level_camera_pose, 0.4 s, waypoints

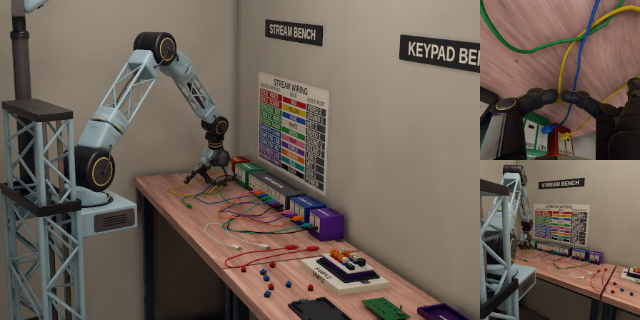R -90 792 2965, 2 96 28, -94 -8 34, 5, tips 0 -16 158, 30 121 160, 0 12 161, -30 122 160. Base. Camera 818, 0 23 97, 100 -1 0
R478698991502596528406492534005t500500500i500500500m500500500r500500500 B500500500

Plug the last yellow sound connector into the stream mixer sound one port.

R478690991502596527406493534000t500506497i500493506m500490495r500492506
